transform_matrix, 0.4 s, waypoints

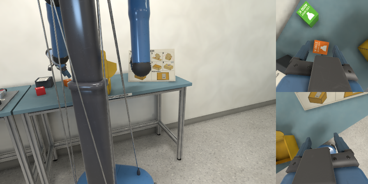R 417 -141 1022, 49 10 -87, 9 -99 -6, 78. L 491 503 942, 35 -25 -91, -59 -81 0, 78. Base. Camera -841 -373 1302, 92 18 -34, 17 -98 -4
right matrix: 0.866 0.093 0.491 0.417 0.049 -0.994 0.101 -0.141 0.497 -0.063 -0.865 1.022; gripper: 0.078
left matrix: 0.733 -0.586 0.346 0.491 -0.533 -0.810 -0.246 0.503 0.424 -0.004 -0.906 0.942; gripper: 0.078
base: 0.000 0.000 0.000

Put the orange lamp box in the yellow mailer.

right matrix: 0.866 0.092 0.491 0.417 0.049 -0.994 0.100 -0.140 0.497 -0.062 -0.865 1.022
left matrix: 0.728 -0.593 0.343 0.490 -0.539 -0.805 -0.249 0.504 0.424 -0.004 -0.906 0.882
